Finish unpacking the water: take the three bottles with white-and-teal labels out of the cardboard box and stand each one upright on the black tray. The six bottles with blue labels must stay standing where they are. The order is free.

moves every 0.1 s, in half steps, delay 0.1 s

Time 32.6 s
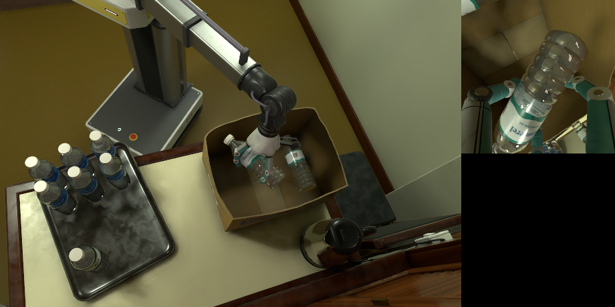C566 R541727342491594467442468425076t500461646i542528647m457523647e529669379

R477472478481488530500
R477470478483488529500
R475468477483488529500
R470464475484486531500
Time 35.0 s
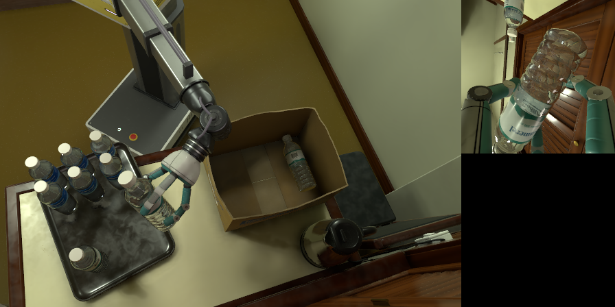C566 R471683295443523421572467439076t500460646i543527647m457522647e494669366

R412490463515488531500
R411492466516488528500
R424492472515490524500
R441494479511492519500
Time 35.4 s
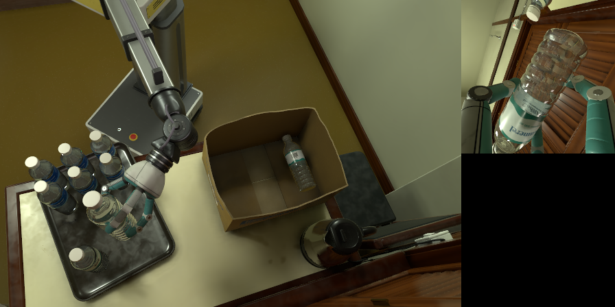C566 R452681287446520419582491443076t500460646i543527647m457522647e476669360

R466498489507496512500
R483500495502498506500
hold
R498498501
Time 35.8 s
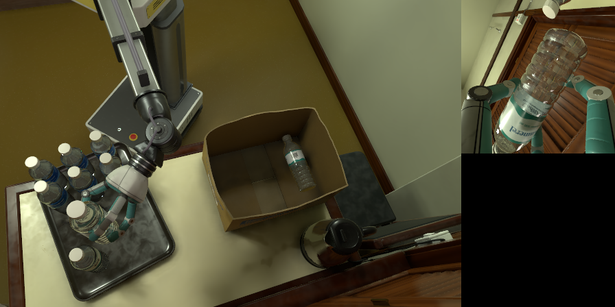C566 R446681284447519418584500446076t500460646i543527647m457522647e468669358

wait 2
R499500503
R499504503
R499512503e500512500
R500522500e500522500
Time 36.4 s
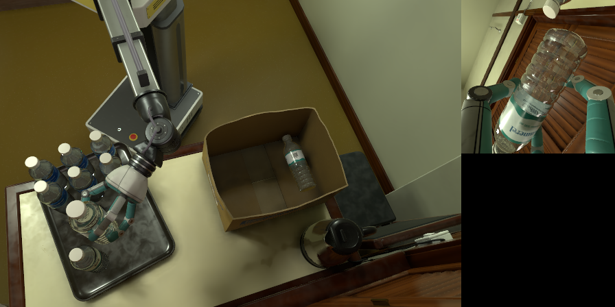C566 R446681284447519418584500445076t500460646i543527647m457522647e468669358

R500530500e502532499
R501538502e500538500
R499544503e500542500
R501552502e500544500
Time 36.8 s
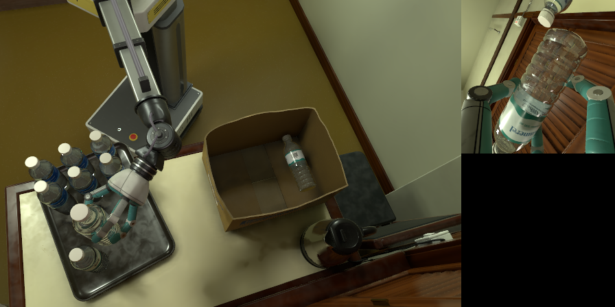C566 R446688284447519418584500445076t500460646i543527647m457522647e468676358

R500556500e499544498
R500550500e499544498
R499548503e500544500
R499548503e500544500
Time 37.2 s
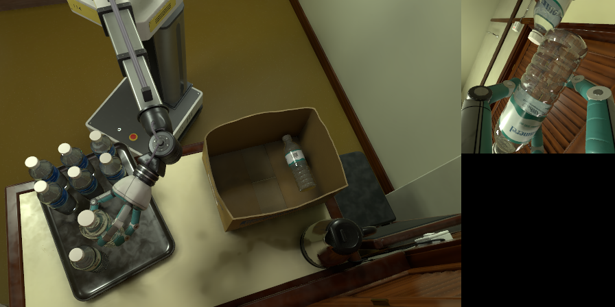C566 R446699284447521418584500445076t500460646i543527647m457522647e468686357

R501550502e500544500
R500550500e500544500
R501548502e500544500
R499548503e500544500
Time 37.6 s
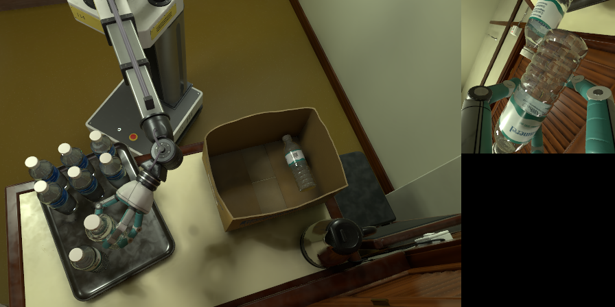C566 R446709284447521418584500445076t500460646i543527647m457522647e468696357

R499548503e500544500
R500548500e499544498
R500548500e501544497
R501548502e500544500
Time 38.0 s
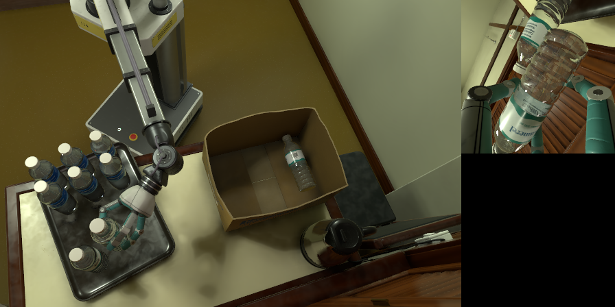C566 R446719284447521418584500445076t500460646i543527647m457522647e468706358

R499546503e500544500
R498548501e500544500
R500550500e499544498
R501550502e502544499
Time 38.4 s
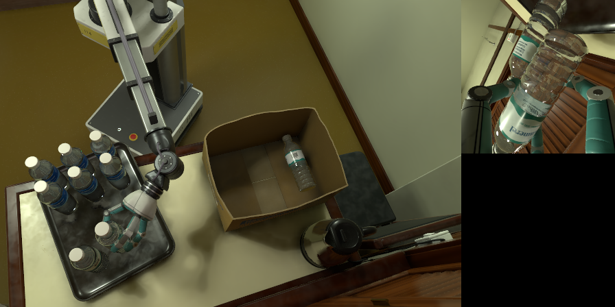C566 R445729284447521418584500445076t500460646i543527647m457522647e468716358

R501546502e500544500
R498546501e500544500
R500548500e500544500
R501546502e500544500
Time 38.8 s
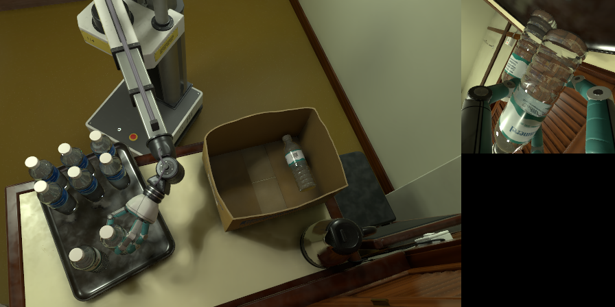C566 R445739284447521418584500445076t500460646i543527647m457522647e468726358

R501542502e501544502
R499534503e501542502
R500526500e500530500
R500514500e500518500
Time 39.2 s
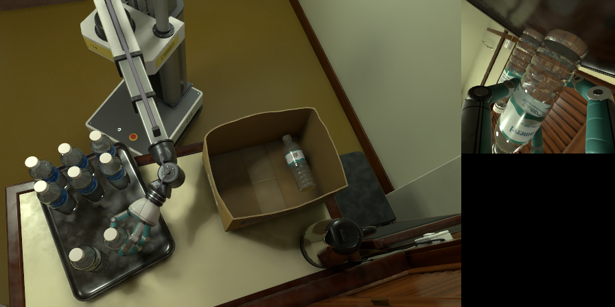C566 R446748284447519418584500445076t500460646i543527647m457522647e468735358

Re500506500
hold
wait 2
Rt500479500i511506500m486508500
Rt500475499i515509499m483510499
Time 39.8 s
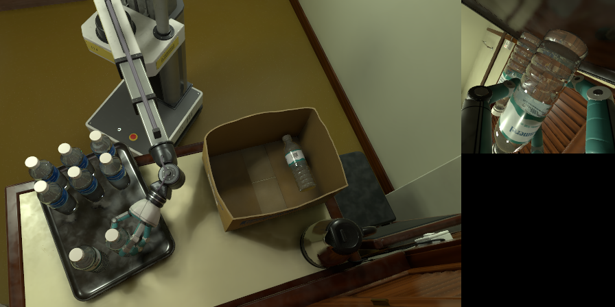C566 R446749284447519418584500445076t500460646i543527647m457522647e468737358

Rt500475499i517510498m483510498
R498502501t500480497i514509497m483510496
Rt500496500i508503500m492506500
Rt500503501m497504501
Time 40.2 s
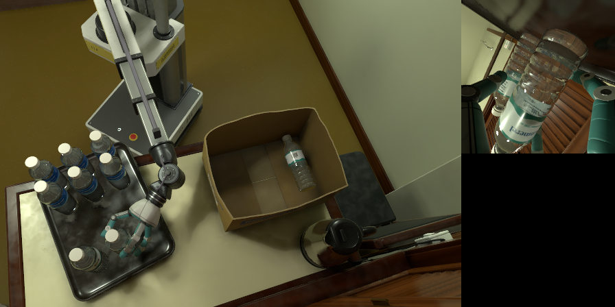C566 R445749284446519418584500445119t500434645i559536646m440532646e468737358

Rt500507502i503500502m500502502
Ri503501501m499502501
hold
Rt500501500
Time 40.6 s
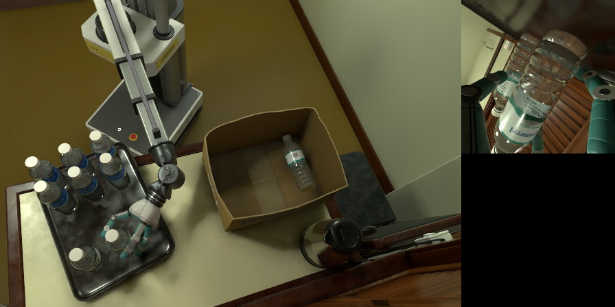C566 R445750284447520418584500445125t500437646i564538647m435537647e468737358

Rt500501500
hold
Rt500501500
hold
Rt500501500
R502500499
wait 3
R498498501
R498492501e500492500
